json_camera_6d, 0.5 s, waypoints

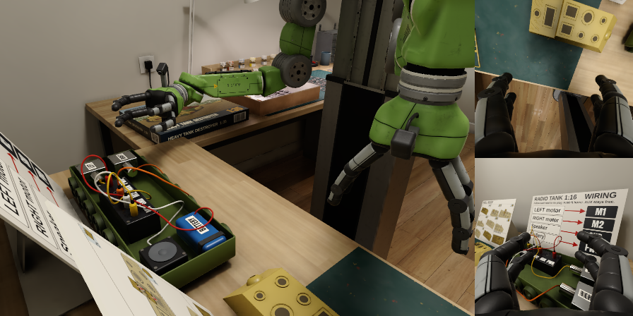R -216 -86 698, -35 43 -83, -94 -16 31, 73, tips 19 -44 147, 18 44 147, -18 44 146, -18 -44 146. L 202 67 418, 0 89 46, -78 -28 55, 126, tips 18 74 147, 18 -74 147, -18 -74 147, -18 74 147. Base. Camera 420, 0 -89 -46
{"right": {"position": [-0.216, -0.086, 0.698], "rotation": [0.001, -0.887, -0.461, -0.936, -0.164, 0.311], "gripper": 0.073, "thumb": [0.019, -0.044, 0.147], "index": [0.018, 0.044, 0.147], "middle": [-0.018, 0.044, 0.146], "ring": [-0.018, -0.044, 0.146]}, "left": {"position": [0.202, 0.067, 0.418], "rotation": [-0.623, 0.361, -0.694, -0.783, -0.284, 0.554], "gripper": 0.126, "thumb": [0.018, 0.074, 0.147], "index": [0.018, -0.074, 0.147], "middle": [-0.018, -0.074, 0.147], "ring": [-0.018, 0.074, 0.147]}, "base": [0.000, 0.000, 0.000]}

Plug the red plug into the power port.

{"done": true}
